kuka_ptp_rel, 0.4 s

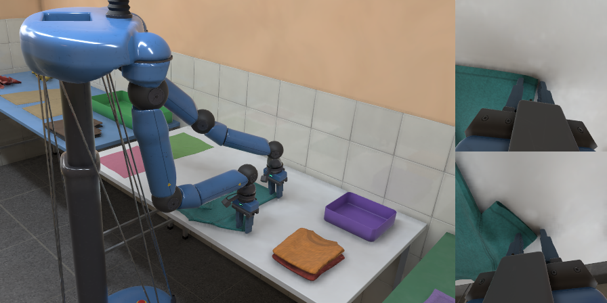R joints -15 3 95 0 -98 -11, 446 -118 17, 1 0 -100, 43 -90 1, 37. L joints -14 43 32 -9 -67 42, 674 98 17, 18 10 -98, 43 -90 -1, 32. Torso joints 708. Base. Camera -105 -1432 953, 31 86 -40, 95 -31 5

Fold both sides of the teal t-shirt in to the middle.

R: PTP_REL {A1 -0.21, A2 0.41, A3 -0.79, A4 -0.11, A5 -0.16, A6 0.19}
R: GRIP(28.8)
L: PTP_REL {A1 0.24, A2 0.03, A3 -0.52, A4 0.40, A5 0.83, A6 -0.21}
L: GRIP(25.9)
